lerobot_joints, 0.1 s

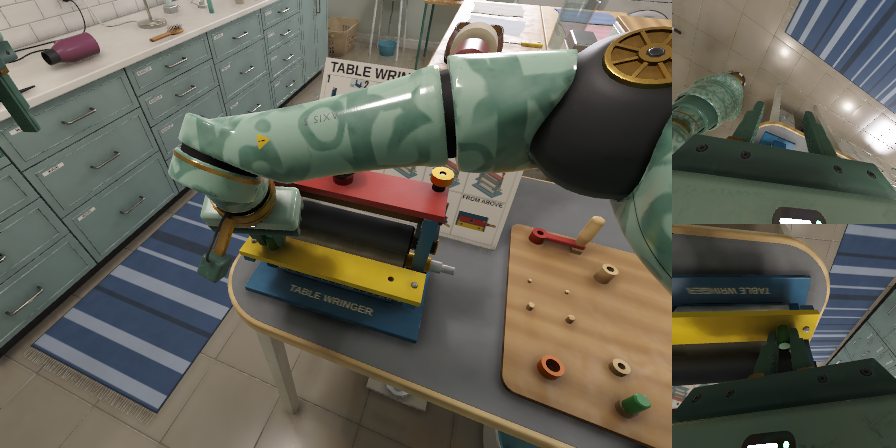R joints 115 -15 -108 78 -119 86 -113, 494 144 138, 38 1 -93, -4 100 0, 16. L joints 140 64 -117 83 -120 127 -116, 496 464 286, 0 1 -100, 100 5 0, 54. Torso joints 264. Base. Head 7 45. Camera 178 10 500, 70 8 -71, 12 -99 0
{"right_j1.pos": 115.2, "right_j2.pos": -14.9, "right_j3.pos": -107.7, "right_j4.pos": 77.6, "right_j5.pos": -119.4, "right_j6.pos": 86.2, "right_j7.pos": -112.8, "right_grip.pos": 15, "left_j1.pos": 140.1, "left_j2.pos": 64.3, "left_j3.pos": -116.9, "left_j4.pos": 82.7, "left_j5.pos": -120.5, "left_j6.pos": 126.8, "left_j7.pos": -116.3, "left_grip.pos": 49, "t1.pos": 263.5, "forward.pos": 0.0, "left.pos": 0.0, "turn_left.pos": 0.0, "pan.pos": 6.7, "tilt.pos": 45.3}

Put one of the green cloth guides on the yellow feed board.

{"right_j1.pos": 115.2, "right_j2.pos": -14.7, "right_j3.pos": -107.8, "right_j4.pos": 77.9, "right_j5.pos": -119.5, "right_j6.pos": 86.2, "right_j7.pos": -112.6, "right_grip.pos": 37, "left_j1.pos": 140.1, "left_j2.pos": 64.3, "left_j3.pos": -116.9, "left_j4.pos": 82.7, "left_j5.pos": -120.5, "left_j6.pos": 126.8, "left_j7.pos": -116.2, "left_grip.pos": 49, "t1.pos": 263.5, "forward.pos": 0.0, "left.pos": -0.1, "turn_left.pos": 0.0, "pan.pos": 6.8, "tilt.pos": 45.3}
